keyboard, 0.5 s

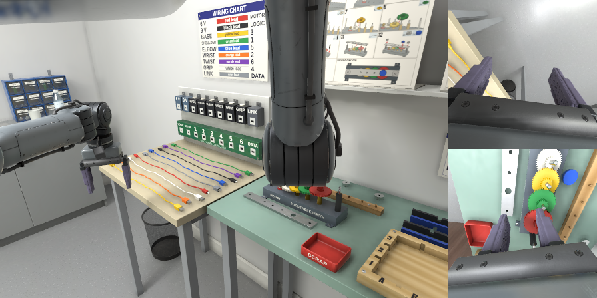R 212 359 709, 0 100 0, 49 0 87, 44. L -351 365 725, 0 100 0, -98 0 -18, 94. Base. Camera 1261, -2 35 94, 100 5 0

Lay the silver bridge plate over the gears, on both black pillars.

R> a65 f53 w25 e16
